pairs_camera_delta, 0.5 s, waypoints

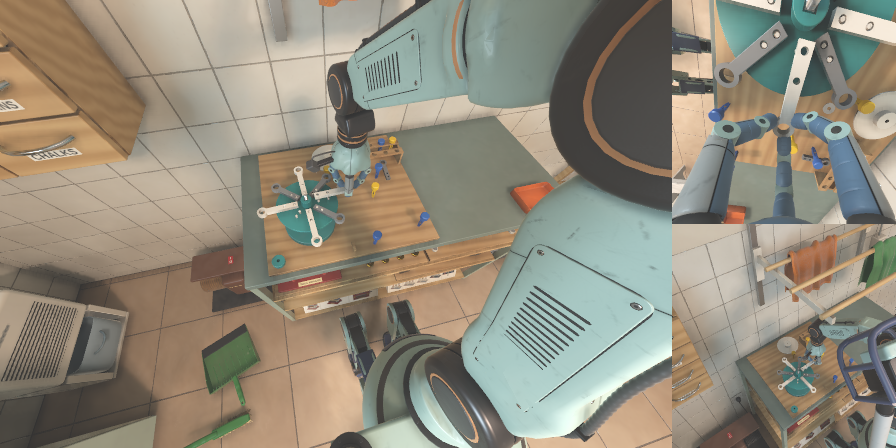R 32 -96 577, 0 50 87, 5 -87 50, 20, tips 0 -17 147, 15 9 147, -16 10 146. Base. Camera 596, 0 -50 -87

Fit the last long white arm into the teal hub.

position x=+2 y=+4 z=+5 rotation rx=-0.9 ry=-2.0 rz=-0.9 grip=-15 thumb thumb_x=+0 thumb_y=+10 thumb_z=-4 index index_x=-13 index_y=-8 index_z=-7 middle middle_x=+12 middle_y=-7 middle_z=-6 | base forward=+0 left=+0 turn_left=+0.0
